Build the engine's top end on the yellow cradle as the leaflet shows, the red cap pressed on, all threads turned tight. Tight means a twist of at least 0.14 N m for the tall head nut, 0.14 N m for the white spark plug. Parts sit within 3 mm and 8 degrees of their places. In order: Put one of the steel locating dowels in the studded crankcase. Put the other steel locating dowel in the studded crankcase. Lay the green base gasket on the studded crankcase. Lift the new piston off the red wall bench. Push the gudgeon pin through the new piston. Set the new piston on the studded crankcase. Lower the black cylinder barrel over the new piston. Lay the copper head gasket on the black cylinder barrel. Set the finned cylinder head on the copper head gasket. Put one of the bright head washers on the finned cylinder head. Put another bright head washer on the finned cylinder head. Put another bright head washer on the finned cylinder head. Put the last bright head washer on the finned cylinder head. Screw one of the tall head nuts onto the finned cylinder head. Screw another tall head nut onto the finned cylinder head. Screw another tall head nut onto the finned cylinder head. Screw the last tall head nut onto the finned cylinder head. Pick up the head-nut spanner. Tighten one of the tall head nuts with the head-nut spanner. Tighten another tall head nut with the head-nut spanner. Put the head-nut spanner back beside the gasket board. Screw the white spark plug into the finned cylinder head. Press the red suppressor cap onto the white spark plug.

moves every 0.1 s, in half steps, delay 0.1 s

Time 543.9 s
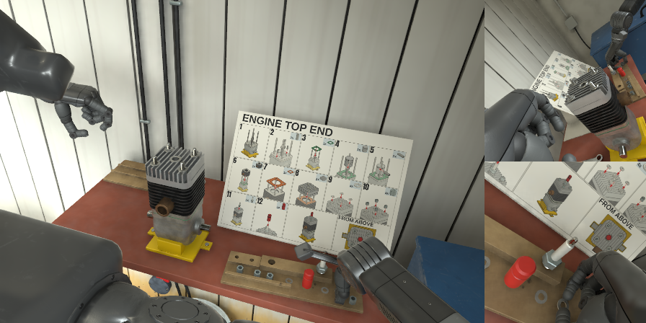C531 R561654377500600500531500595003t518533607i519558608m507545564r490542558l478541552e570586279 L428592424538593500407538498017t517476606i517431608m506457574r490459566l478461560e324576386

R499482498
hold
hold
hold
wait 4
R497490497
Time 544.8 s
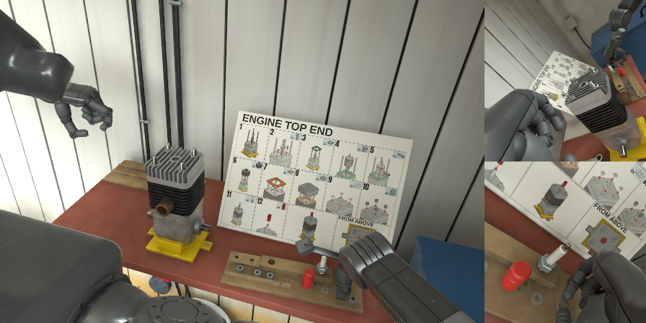C531 R561652377500600500531500595003t518533607i519558608m507545564r490542557l478541552e570585278 L428592424538593500407538498017t517476606i517431608m506457574r490459566l478461560e324576386

R491476493499498498500
R483452487499494496500
R475432483499492496500
R469412479499490496500
R462404475498490494500
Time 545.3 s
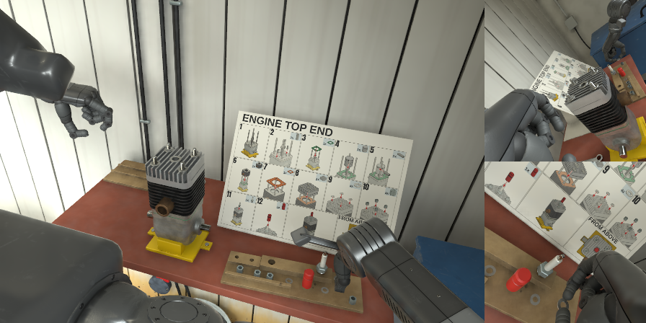C531 R557639374502600500526500597003t518533607i519558608m507545564r490542557l478541552e569583274 L428592424538593500407538498017t517476606i517431608m506457574r490459566l478461560e324576386

R459398474498488494500e496494482
R458400476498488494500e500500494
R453410487498488494500
R442420499500488494500
R431438514500486494500
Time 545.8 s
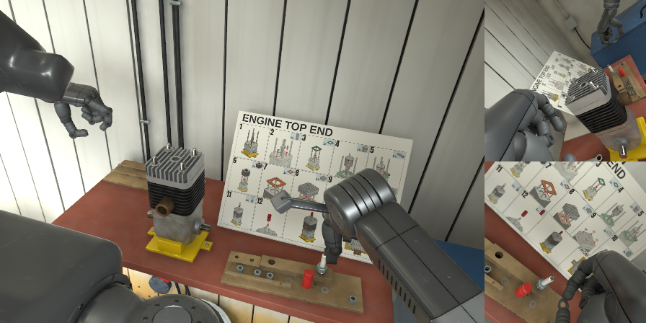C531 R545614369508600500516499599003t518533607i519558608m507545564r490542557l478541552e569582275 L428592423538593501407538498017t517476606i517431608m506457574r490459566l478461560e324576386

R422450525500486494500
R411462537498484494500e517500615
R406470545500484494500e507490629
R401472551499484492500
R403474549499484492500
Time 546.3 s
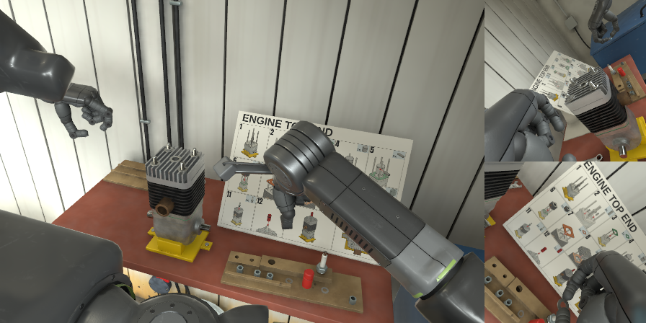C531 R525605378514599501503499600003t518533607i519558608m507545564r490542557l478541552e572582297 L428592424538593500407538498017t517476606i517431608m506457574r490459566l478461560e324576386

R403474549502484493500
R404474546502484493500
R404474546502484493500
R404474546502484493500e441466610
R402474547502484493500
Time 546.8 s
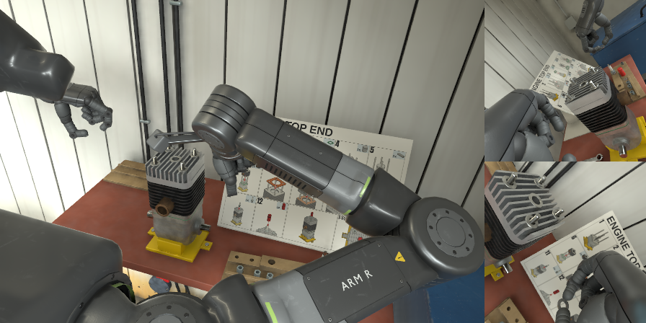C531 R497598392521598504487499599003t518533607i519558608m507545564r490542557l478541552e560575338 L427593424538593500407538498017t517476606i517431608m506457574r490459566l478461560e324576386

R402472547502486493500
R404474546502486493500
R406474545502484493500
R408476545502484493500
R414480540502486493500
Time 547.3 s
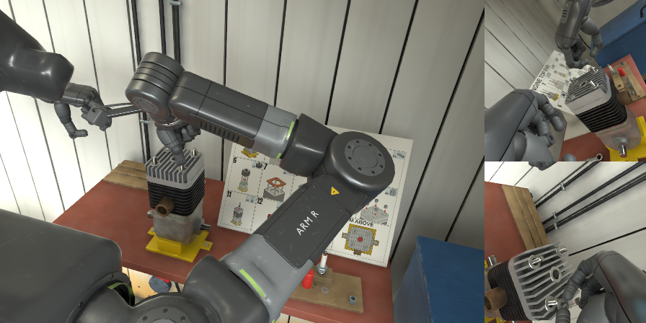C531 R474592404527596507475500597003t518533607i519558608m507545564r490542557l478541552e543568357 L427593424538593500407538498017t517476606i517431608m506457574r490459566l478461560e324576386

R436496529502488495500e446484534
R464512517
R486520507
R498520501501498502500
R501510497500498500500
